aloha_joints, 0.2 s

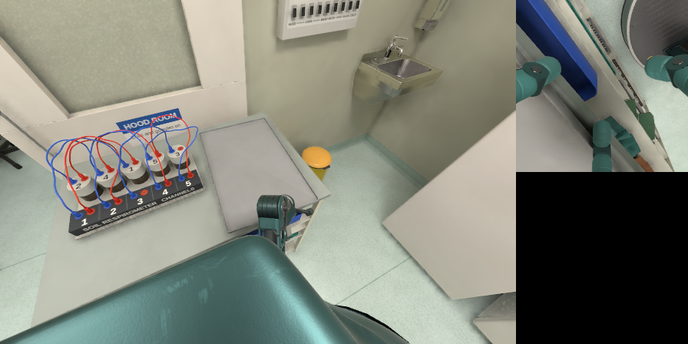R joints -68 6 122 -24 -95 -151, 252 301 868, -1 -2 -100, -87 -49 2, 78, tips 0 -48 152, 43 25 152, -39 22 152. Torso joints 669. Base. Head 66 52. Camera 60 63 1557, 25 57 -78, 91 -41 0
[-1.185, 0.101, 2.126, -0.421, -1.666, -2.634, 0.53, 0.000, -0.048, 0.152, 0.043, 0.025, 0.152, -0.039, 0.022, 0.152, 0.669, 0.000, 0.000, 0.000, 1.149, 0.900]

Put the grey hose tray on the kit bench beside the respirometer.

[-1.208, 0.150, 2.053, -0.426, -1.631, -2.593, 0.56, 0.000, -0.050, 0.152, 0.042, 0.024, 0.152, -0.044, 0.025, 0.152, 0.668, 0.000, 0.000, 0.000, 1.149, 0.900]
